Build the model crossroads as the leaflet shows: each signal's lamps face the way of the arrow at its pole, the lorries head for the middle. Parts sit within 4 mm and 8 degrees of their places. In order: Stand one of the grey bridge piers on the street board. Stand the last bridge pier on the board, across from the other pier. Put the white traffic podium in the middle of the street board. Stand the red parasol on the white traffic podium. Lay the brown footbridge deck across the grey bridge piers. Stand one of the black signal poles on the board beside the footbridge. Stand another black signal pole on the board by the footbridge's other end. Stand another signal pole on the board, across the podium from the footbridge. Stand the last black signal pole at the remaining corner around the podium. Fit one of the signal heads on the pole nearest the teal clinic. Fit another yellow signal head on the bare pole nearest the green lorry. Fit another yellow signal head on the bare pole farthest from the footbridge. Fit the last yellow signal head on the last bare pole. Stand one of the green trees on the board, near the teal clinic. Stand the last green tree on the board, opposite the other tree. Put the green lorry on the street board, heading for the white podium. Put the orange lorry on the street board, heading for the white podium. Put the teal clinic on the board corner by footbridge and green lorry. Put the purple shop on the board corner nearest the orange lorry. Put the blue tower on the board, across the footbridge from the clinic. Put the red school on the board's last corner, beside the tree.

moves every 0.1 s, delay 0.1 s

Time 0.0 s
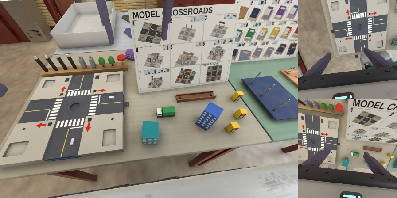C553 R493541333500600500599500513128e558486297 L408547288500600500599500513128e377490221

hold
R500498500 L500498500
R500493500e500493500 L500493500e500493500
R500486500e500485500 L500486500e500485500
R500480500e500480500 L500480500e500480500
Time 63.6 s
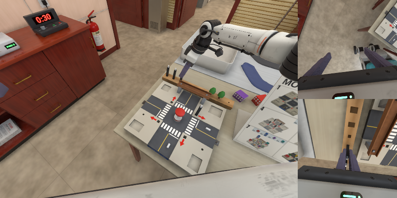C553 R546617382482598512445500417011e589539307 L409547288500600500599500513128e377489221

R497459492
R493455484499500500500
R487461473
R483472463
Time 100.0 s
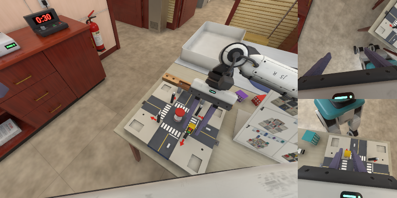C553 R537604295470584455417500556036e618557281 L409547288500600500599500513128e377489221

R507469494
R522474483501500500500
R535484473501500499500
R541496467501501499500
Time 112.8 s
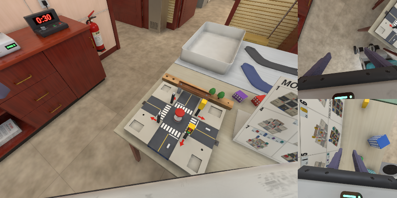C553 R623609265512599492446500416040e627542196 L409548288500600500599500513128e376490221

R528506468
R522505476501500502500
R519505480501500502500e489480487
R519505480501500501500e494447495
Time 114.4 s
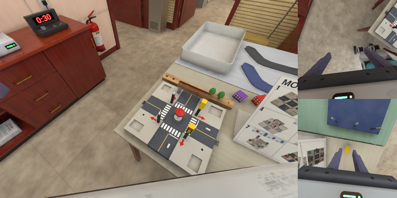C553 R663621225499600500448500415040e617506190 L409547288500600500599500513128e376489221

R499501501
R500506501
R500512501501500499500e505500507
R501516501e508499512
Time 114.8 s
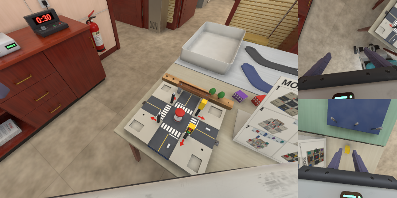C553 R663623225499600500448499415040e618506190 L409548288500600500599500513128e377490221

R500518500
R500515500
R500510500500500500460
R500505499
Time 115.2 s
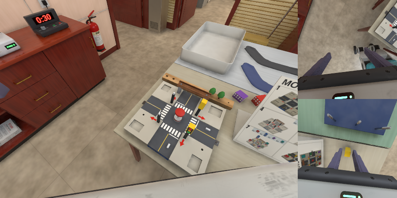C553 R663630225500600501448501415040e621507194 L409547288500600500599500513128e376489221

R500502500
hold
hold
hold
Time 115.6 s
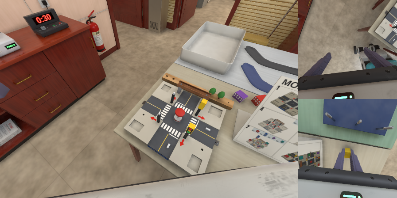C553 R663631225500600501448501415019e622508194 L409547288500600500599500513128e377489221

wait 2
R499494501499500500500
R496488504499501500500
R488486512500504500500
R479487522500508500500
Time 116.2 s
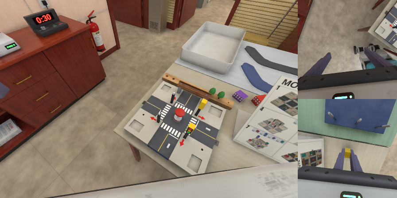C553 R661628227500600500446500416019e621506195 L409547288500600500599500513128e377489221

R470489531500511500500
R464491536500513501500
R462491538500513501500e502483522
R462491539501514501500
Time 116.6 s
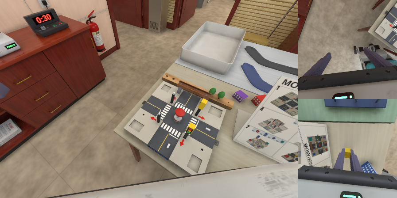C553 R647623241500600499432500426019e621496203 L409547288500600500599500513128e377489221

R462492539501514500500
R462493539500514500500
R462492539500514501500
R462492538501514501500e506501519
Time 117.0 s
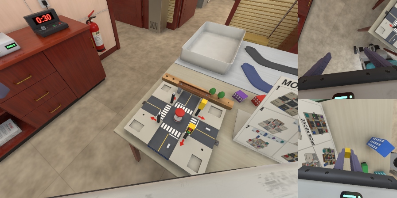C553 R630619258501600499419500442019e622490215 L409548288500600500599500513128e377489221

R462492538501514500500e508506518
R462492539501514500500
R462492539500514501500
R462492539500514501500
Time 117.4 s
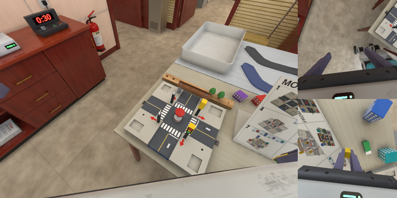C553 R613615275501600499408500460019e626492225 L409547288500600500599500513128e377489221

R462492539501514500500
R462492538501514500500
R460492536500514501500
R459493534500514500500
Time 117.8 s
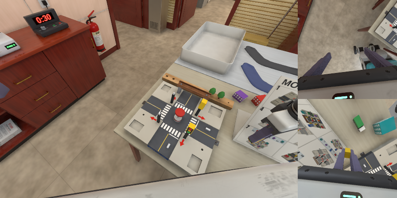C553 R596612292500600499402500480019e633505237 L409547288500600500599500513128e377489221

R461493529501513500500
R465493523501512500500
R464494520500512500500e485578538
R457493520500512500500e472566548
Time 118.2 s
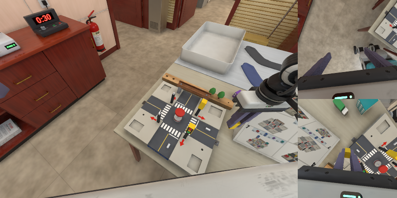C553 R579608304499600499400499500019e636538252 L409547288500600500599500513128e377489221

R450491519500513499500e465548554
R447492514500513500500e463526553
R446492511501513500500e466508549
R446493507500513500500e466497546
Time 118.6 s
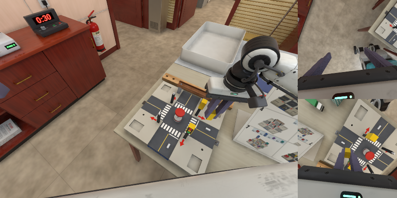C553 R557605311500600499402500520019e622560274 L409547288500600500599500513128e377489221

R446492506500513501500e463491543
R446492505500513501500e463486539
R446493504500513501500e462480536
R447493504500512501500e462477532
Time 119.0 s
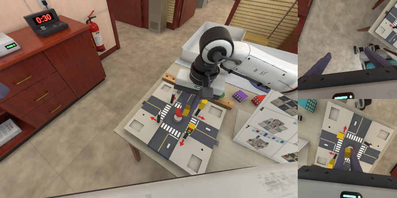C553 R533602314501600499408501539019e605557294 L409548288500600500599500513128e377489221

R451495505501511501500e462475527
R460499504501510501500e468481519
R471503502500507501500
R485506501500503502500
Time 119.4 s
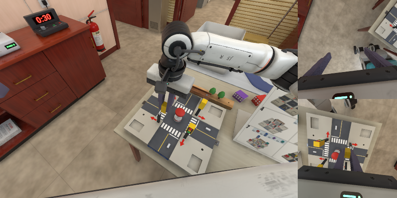C553 R514600315501600500415501553019e588546306 L409547288500600500599500513128e377489221

R495507501500501501500
R499505500
hold
hold
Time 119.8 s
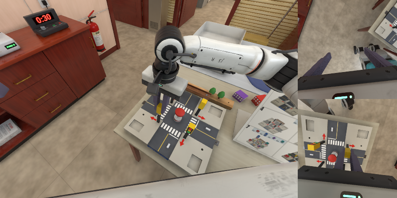C553 R511602316500600500416500555019e584547307 L409547288500600500599500513128e377489221

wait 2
R500501500500501500500
R500503500
R500505500
R501505500
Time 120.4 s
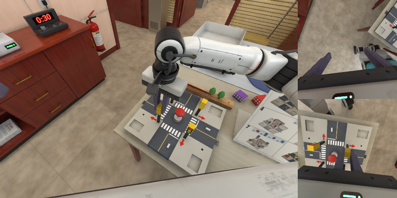C553 R511603316500600500417500556019e585548307 L409547288500600500599500513128e377489221

R500505500
R500505500
R500505500501500500500
R500505500
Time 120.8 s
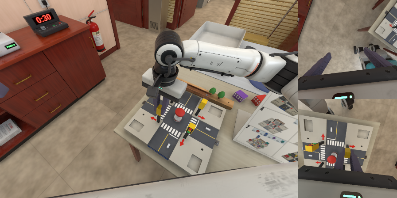C553 R511605316500600500417500555019e585549307 L409547288500600500599500513128e377489221

R500505500
R500504500
R500502500
hold
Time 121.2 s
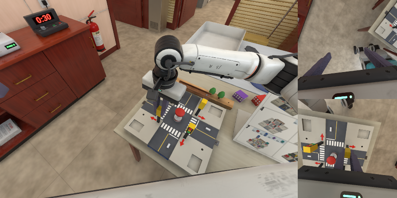C553 R511607316500600501417500556019e585550307 L409547288500600500599500513128e377489221

hold
R500501500500500500515
hold
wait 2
R500500500
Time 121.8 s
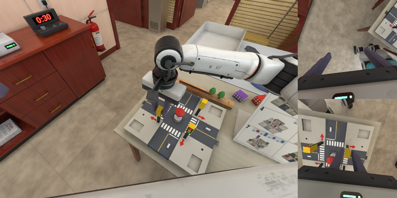C553 R511607316500600501417500556034e585550307 L409547288500600500599500513128e377489221

hold
R500498500
R500494500499500500500
R500487500
R500480500
R500474500e499477504
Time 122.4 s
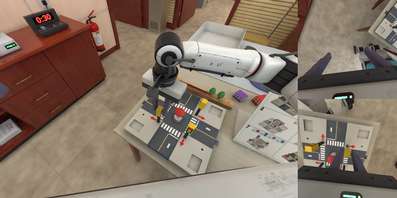C553 R511604316500600500417500556034e585549307 L409547288500600500599500513128e377489221

R500467500e499468505
R501466500e501468503
R501474500e500475501 Le500499501
R500485500e498484501
